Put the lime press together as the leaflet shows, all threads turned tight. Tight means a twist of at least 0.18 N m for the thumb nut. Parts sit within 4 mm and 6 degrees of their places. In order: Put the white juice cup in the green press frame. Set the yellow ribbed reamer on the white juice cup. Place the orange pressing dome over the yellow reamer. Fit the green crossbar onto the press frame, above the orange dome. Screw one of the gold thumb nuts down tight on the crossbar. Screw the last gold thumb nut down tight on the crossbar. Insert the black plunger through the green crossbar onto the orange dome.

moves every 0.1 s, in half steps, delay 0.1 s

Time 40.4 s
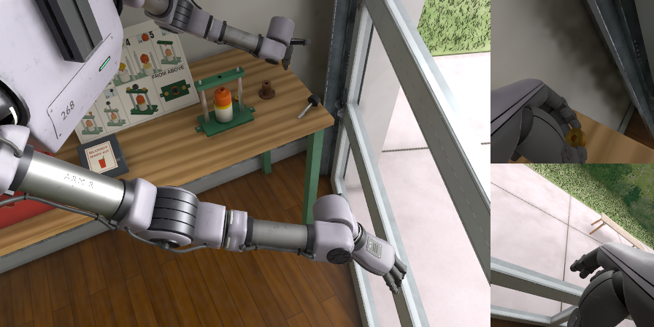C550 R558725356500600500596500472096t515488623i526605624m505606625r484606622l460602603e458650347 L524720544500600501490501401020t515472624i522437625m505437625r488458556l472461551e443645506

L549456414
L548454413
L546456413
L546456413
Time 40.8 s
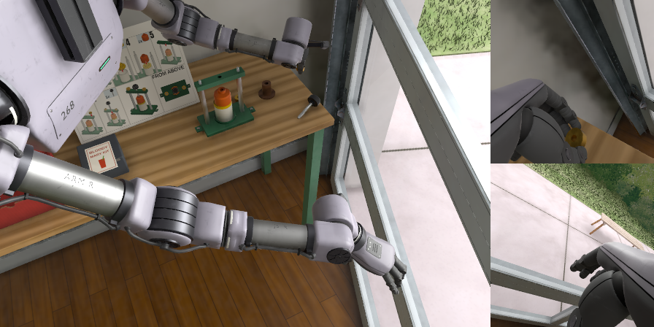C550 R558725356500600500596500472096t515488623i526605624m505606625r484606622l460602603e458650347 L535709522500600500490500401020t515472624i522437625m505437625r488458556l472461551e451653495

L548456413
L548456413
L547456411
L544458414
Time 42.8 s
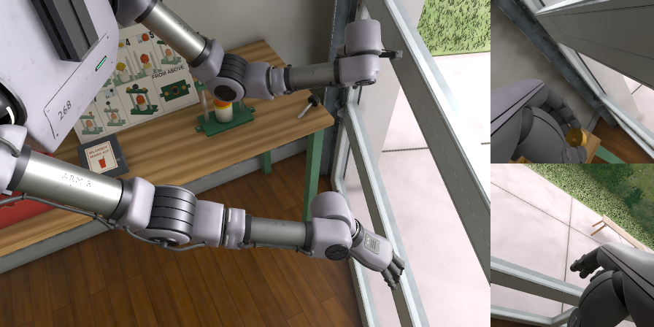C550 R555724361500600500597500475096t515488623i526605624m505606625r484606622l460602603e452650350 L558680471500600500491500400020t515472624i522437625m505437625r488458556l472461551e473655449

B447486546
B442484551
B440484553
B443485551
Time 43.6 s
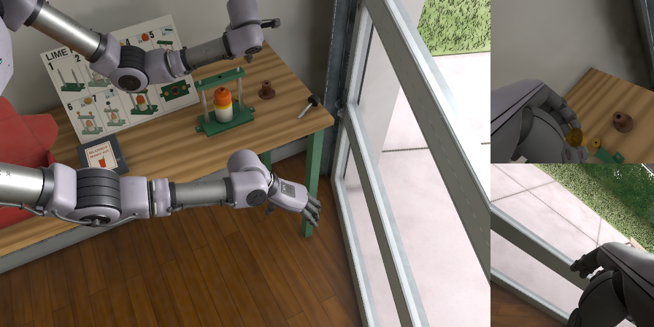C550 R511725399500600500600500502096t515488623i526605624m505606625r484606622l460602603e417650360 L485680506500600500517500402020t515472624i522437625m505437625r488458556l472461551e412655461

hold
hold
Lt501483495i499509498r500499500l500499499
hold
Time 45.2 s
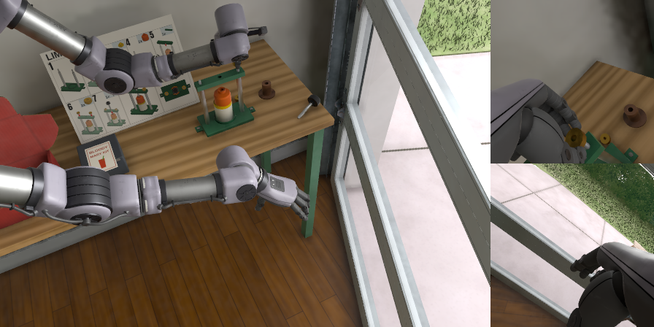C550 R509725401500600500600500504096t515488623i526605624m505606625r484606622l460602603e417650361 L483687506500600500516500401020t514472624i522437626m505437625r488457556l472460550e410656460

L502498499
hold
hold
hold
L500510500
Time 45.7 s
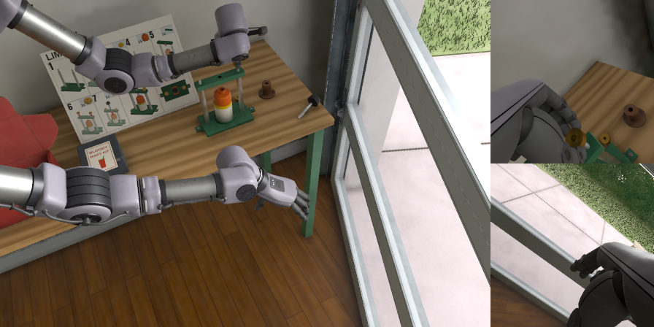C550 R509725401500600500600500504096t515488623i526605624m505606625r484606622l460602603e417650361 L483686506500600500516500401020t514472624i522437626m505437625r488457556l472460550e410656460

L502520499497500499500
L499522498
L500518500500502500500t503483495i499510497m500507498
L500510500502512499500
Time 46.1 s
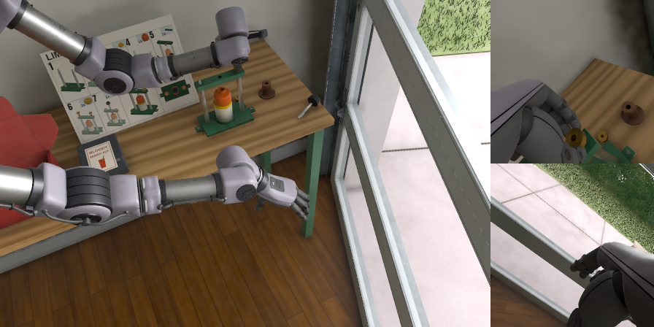C550 R509725401500600500600500504096t515488623i526605624m505606625r484606622l460602603e417650361 L483690506500600499516499401020t514472624i522437626m505437625r488457556l472460550e409656460

L500504500500526500500
L500504500500558500500
L500504500500588500500
L499504498500604500500
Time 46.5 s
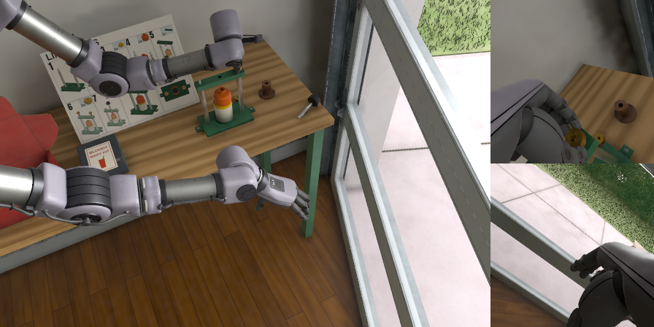C550 R509725401500600500600500504096t515488623i526605624m505606625r484606622l460602603e417650361 L483691506500600500485500401020t514472624i522437626m505437625r488457556l472460550e399661462

L499502498499606498500
L499502498499608498500
L499504498499608498500
L499502498500606500500
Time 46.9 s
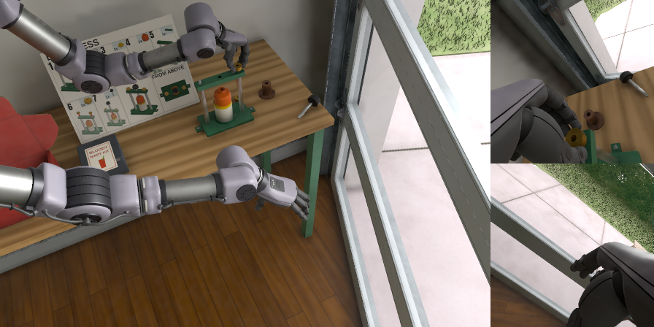C550 R509725401500600500600500504096t515488623i526605624m505606625r484606622l460602603e417650361 L483691506500600500420500441020t515472624i522437626m505438625r488457556l472460550e384662478

L499502498498606501500
L499504498497604499500
L497502499497606499500
L497502499497608499500
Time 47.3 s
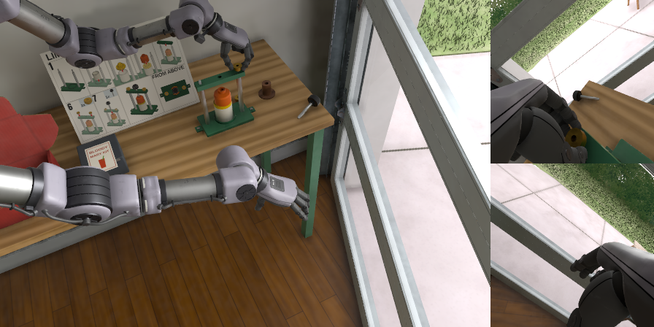C550 R509725401500600500600500504096t515488623i526605624m505606625r484606622l460602603e417650361 L483691506500600501401500515020t515472624i522437626m505438625r488457556l472460550e382653495

L500504500497606499500
L498502501498606501500
L498502501500608500500
L500504500500608500500
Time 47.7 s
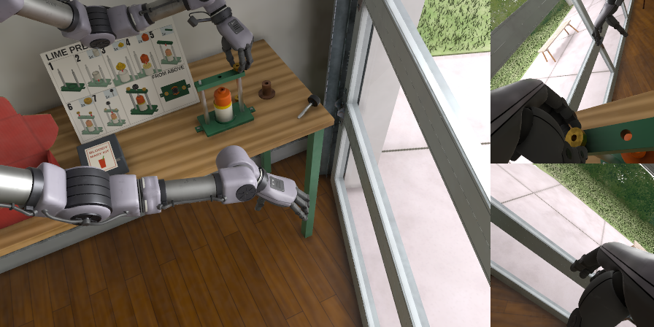C550 R509725401500600500600500504096t515488623i526605624m505606625r484606622l460602603e416650361 L483691506500600500441500581020t516472624i522437626m505438625r488457556l472460550e400644496

L500502500500600500500
L499500498498580501500
L499502498501554502500t500487497i499508498m500504499
L499502498501530502500t500496499i500503499m500502499
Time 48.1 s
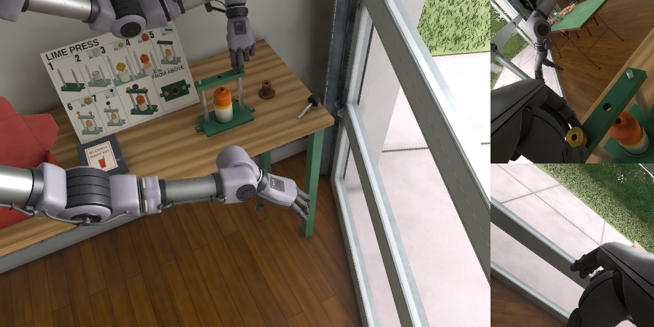C550 R509725401500600500600500504096t515488623i526605624m505606625r484606622l460602603e417650361 L483691506501600499501501600020t516472624i522436626m505437625r488457556l472460550e421631488

L499502498501514502500t500501500i500499500m500500499
Lm500499500
Li500499500m500499500
Lt500501500i500499500m500499500
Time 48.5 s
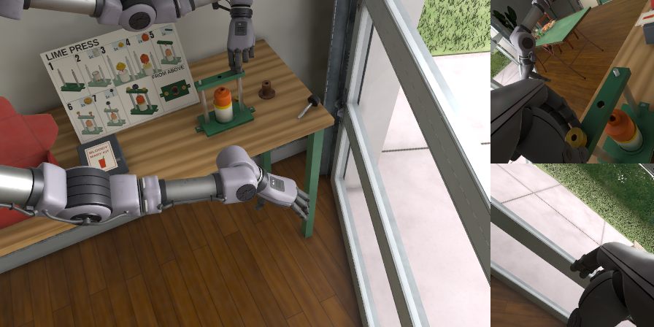C550 R509725401500600500600500504096t515488623i526605624m505606625r484606622l460602603e417650361 L483691506500600500511500599023t516474624i522435626m505436625r488457556l472460550e424629487

Lt500502500i500497500m500497500
Lt500505500i501494500m500492500r500501503l500501503
Lt499505500r500501505l501502505
Lt499503500m500496500r500501505l501503506
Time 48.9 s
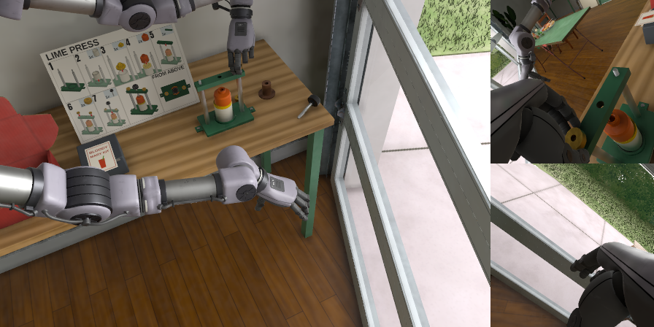C550 R509725401500600500600500504096t515488623i526605624m505606625r484606622l460602603e417650361 L482691505500600500511500599033t516478624i523430626m505430625r488458558l473461553e424629487

L501500502500488500500t499500500r500501505l500502505
L501500502500458500500r500501505l500500504
L497500503502432499500r500501504l500500503
L496500500500416500500t500499500i500501499r500501503
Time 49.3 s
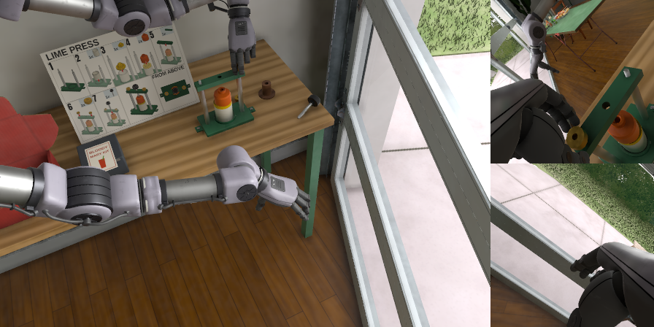C550 R509725401500600500600500504096t515488623i526605624m505606625r484606622l460602603e417650361 L483691506500600501483499599034t515478624i523428626m505429625r489459565l473462559e413637491

L497500499497406499500
L499500498499400498500
L499500498499396498500
L498500496499396498500
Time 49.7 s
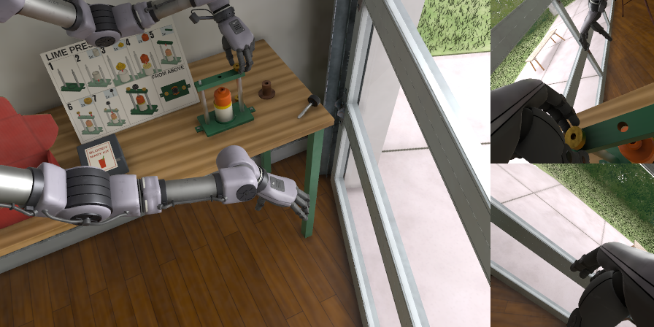C550 R509725401500600500600500504096t515488623i526605624m505606625r484606622l460602603e417650361 L482691506499600501422499563033t515477624i523430625m505429625r489460566l473463559e389648498

L499500498499396498500
L502500499499398498500
L504500498501398497500
L502498499501400497500
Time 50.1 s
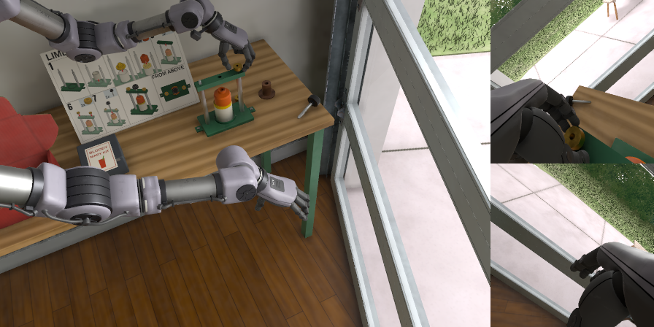C550 R509725401500600500600500504096t515488623i526605624m505606625r484606622l460602603e417650361 L482691505499600499400499490033t515477624i523430625m505429625r489460566l473463559e380657489

L502498499502400499500
L503500501503398501500
L503500501503396501500
L503500501503396501500
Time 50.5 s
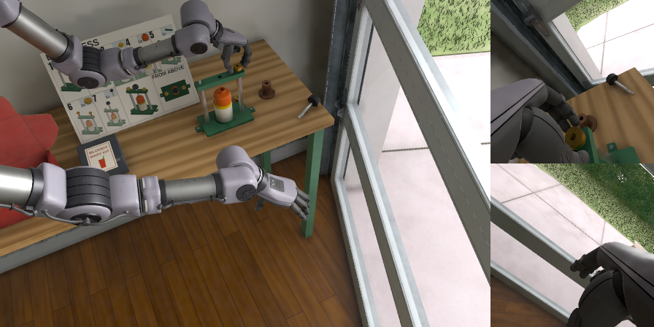C550 R509725401500600500600500504096t515488623i526605624m505606625r484606622l460602603e417650361 L482691505500600499428499431033t515477624i523430625m505429625r489460566l473463559e385663475

L502500499501400502500
L502498499501398502500
L501498502502398504500i500499500m500501500
L501498502503412503500t500496500i500502500m500504500
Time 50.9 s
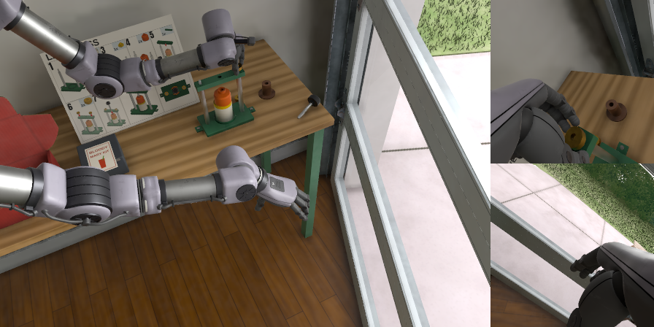C550 R509725401500600500600500504096t515488623i526605624m505606625r484606622l460602603e417650361 L483691505501600498496498400033t515477624i523430625m505429625r489460566l473463559e401661462

L501498502503432503500i500503500m500505500
L500498500501456502500t500496500m500505500
L500498500500476500500t500496500i500503500m500505500
Lt500496500i500503500m500505500
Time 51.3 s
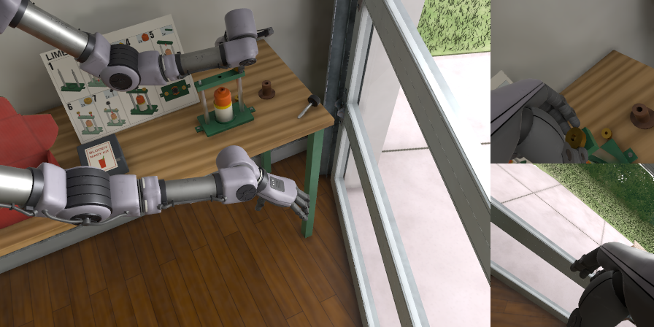C550 R509725401500600500600500504096t515488623i526605624m505606625r484606622l460602603e417650361 L483691506501600500540500408025t515473624i522432625m505434626r489460566l473463559e415652459

L500500500501504502500t500501500i500503500m500500499
L500500500501518502500i500503500m500499499
L500502500500532500500i500504501
L499502498499556498500t500495499i500501500m500503499
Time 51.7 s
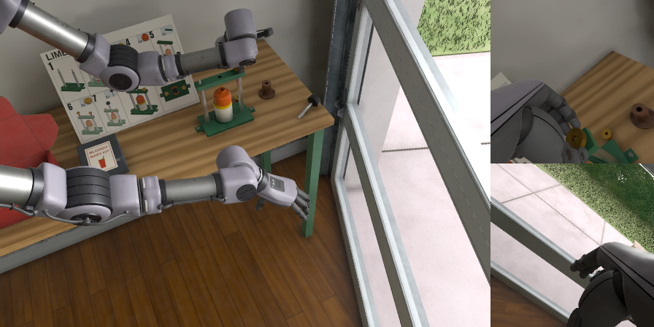C550 R509725401500600500600500504096t515488623i526605624m505606625r484606622l460602603e417650361 L483691506500600500529500404025t515474624i522435625m505434625r489460566l473463559e412654459

L499500498500580500500t501489498i500503499m500506499r500500497l500500498
L497502499500594500500t501485497i500505498m500508498
L500500500500598500500t501486496i499507498r500500497l500500497
L500500500499598498500t500485495i499508497m500508497r500500497
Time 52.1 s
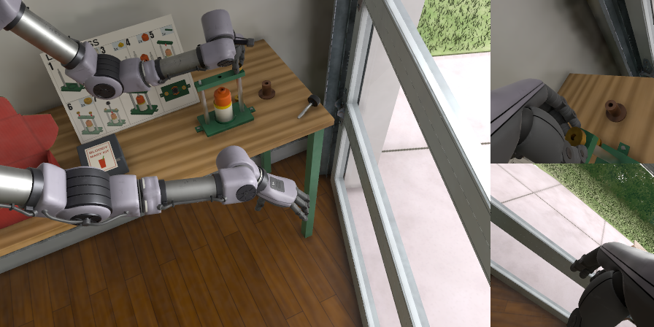C550 R509725400500600500600500504096t515488623i526605624m505606625r484606622l460602603e417650360 L483691506499600500464500407020t516471624i522435625m505436625r489460563l473463557e397662464

L498500501499600498500r500500497l500500498
L498500501499600498500l500500498
L500500500499598498500t500485496r500500497l500500498
L500500500498598501500
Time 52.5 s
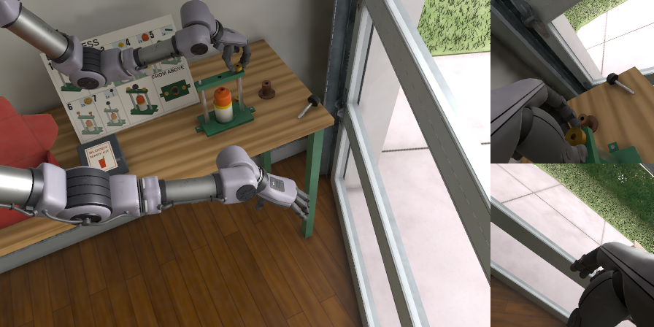C550 R509725401500600500600500504096t515488623i526605624m505606625r484606622l460602603e417650361 L482691505500600500411500455020t516471624i522435625m505436625r489460560l473463555e383662479

L498500501498600501500r500499497l500499498
L499500503497598499500
L499500503497596499500
L499500503497600499500m500508497r500499499l500499498
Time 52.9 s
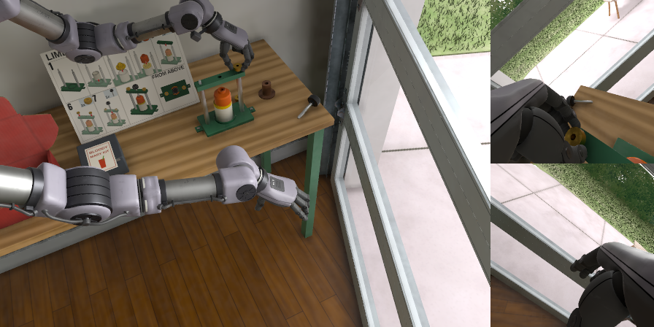C550 R509725401500600500600500504096t515488623i526605624m505606625r484606622l460602603e417650361 L482691506500600501404500528020t515470624i522435625m505436625r488459557l473462553e381652496

L501500502498598501500
L501500502498598501500
L501500502498598501500i500507499r500499499l500499499
L502500504498600501500
